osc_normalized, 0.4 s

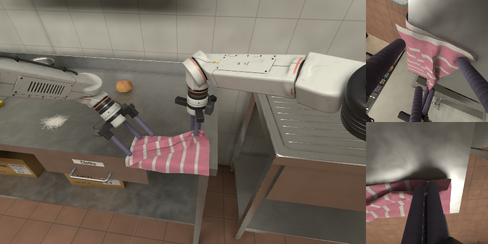R 656 38 933, 0 0 -100, 68 -74 0, 9. L 584 233 920, -14 -64 -76, 79 38 -47, 99. Camera 139 13 1417, 75 11 -65, 14 -99 0

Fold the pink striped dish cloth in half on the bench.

[0.034, 0.008, 0.003, 0.000, -0.013, -0.014, 0.93, 0.038, 0.005, 0.001, 0.000, 0.000, 0.000, -0.72]
